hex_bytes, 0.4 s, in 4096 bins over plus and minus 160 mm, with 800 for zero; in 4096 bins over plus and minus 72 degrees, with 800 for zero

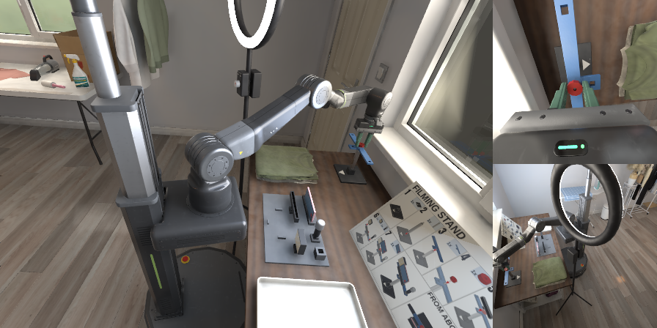R 584 554 971, 0 100 0, -100 0 8, 29. Base. Camera 743, 4 59 81, 100 -6 0

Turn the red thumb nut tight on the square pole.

8048087F77FA7FDD40C2C800800800
